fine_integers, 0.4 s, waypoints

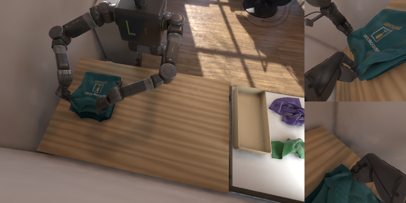R 555 -365 134, 10 21 -97, 25 -95 -18, 0, tips 15 40 125, 23 53 127, 2 49 126, -12 47 121, -28 49 109. L 557 -109 134, 15 -4 -99, -10 99 -5, 0, tips 16 -36 126, 21 -51 126, 9 -51 127, -13 -47 122, -28 -49 109. Base. Camera 840 287 1070, -39 -11 -92, -24 97 -1
55459,-36465,13357,-29211,-3553,-1859,0,1547,3982,12459,2266,5302,12650,159,4945,12577,-1235,4709,12114,-2804,4862,10934,55717,-10878,13357,-1524,29910,-689,0,1582,-3610,12562,2106,-5082,12580,861,-5101,12655,-1294,-4689,12206,-2786,-4903,10919,0,0,0

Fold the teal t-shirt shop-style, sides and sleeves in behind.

55683,-36674,14861,-28949,-3491,-3322,0,2024,7712,10392,1875,2813,11489,472,3876,11975,-1236,4718,12119,-2790,4937,10933,56145,-10493,14918,-1437,28895,-574,0,2022,-7737,10424,1863,-2687,11380,469,-3818,11989,-1291,-4725,12201,-2763,-4976,10918,-22,-11,-3
